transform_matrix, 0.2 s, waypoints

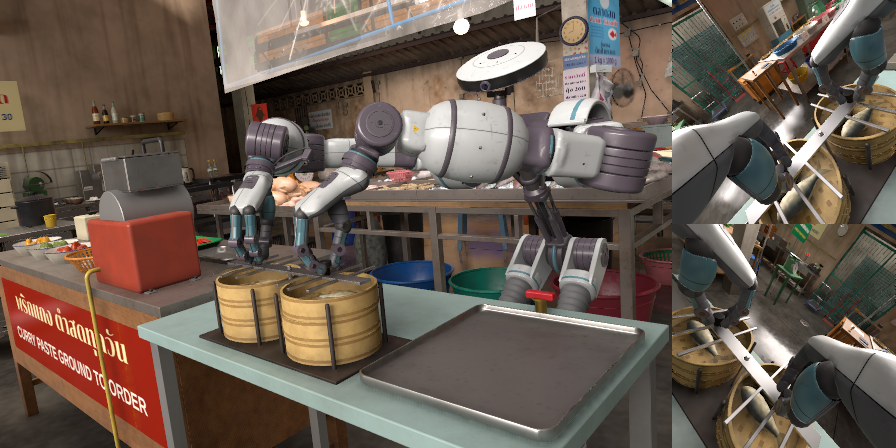R 954 -139 168, 0 -1 -100, 94 33 -1, 11, tips 21 42 153, 30 73 154, 6 74 154. L 955 58 167, -1 -2 -100, -94 35 0, 10, tips 22 -44 152, 31 -73 153, 6 -75 154. Base. Camera 1598 749 379, -69 -71 -15, -70 71 -11
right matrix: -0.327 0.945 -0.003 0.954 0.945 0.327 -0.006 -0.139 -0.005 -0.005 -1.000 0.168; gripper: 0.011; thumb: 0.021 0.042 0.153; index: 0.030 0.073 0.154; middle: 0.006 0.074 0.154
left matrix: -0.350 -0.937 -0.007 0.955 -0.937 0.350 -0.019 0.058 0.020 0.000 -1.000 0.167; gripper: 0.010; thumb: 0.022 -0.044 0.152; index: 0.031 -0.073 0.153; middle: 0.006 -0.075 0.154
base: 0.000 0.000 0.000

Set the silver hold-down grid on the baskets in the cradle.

right matrix: -0.327 0.945 -0.003 0.955 0.945 0.327 -0.006 -0.140 -0.004 -0.004 -1.000 0.158; gripper: 0.000; thumb: 0.023 0.061 0.147; index: 0.029 0.062 0.150; middle: 0.006 0.066 0.150
left matrix: -0.351 -0.936 -0.007 0.956 -0.936 0.351 -0.020 0.058 0.021 -0.001 -1.000 0.156; gripper: 0.000; thumb: 0.026 -0.068 0.142; index: 0.029 -0.055 0.146; middle: 0.007 -0.064 0.148
base: 0.000 0.000 0.001
